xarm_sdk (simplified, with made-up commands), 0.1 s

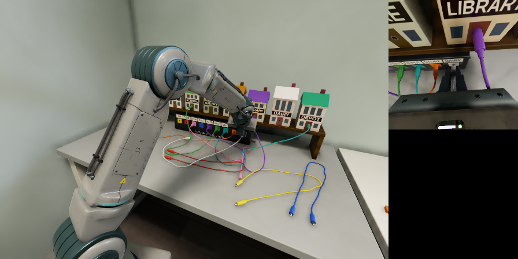R 638 -321 69, 62 -13 -77, -21 -98 0, 10. Base. Camera -112 -253 430, 88 19 -43, 21 -98 1
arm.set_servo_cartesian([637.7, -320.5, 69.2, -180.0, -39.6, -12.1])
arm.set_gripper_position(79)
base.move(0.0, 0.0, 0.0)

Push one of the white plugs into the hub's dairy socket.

arm.set_servo_cartesian([649.8, -323.3, 69.1, -180.1, -40.4, -11.9])
arm.set_gripper_position(0)
base.move(-0.1, 0.0, 0.0)
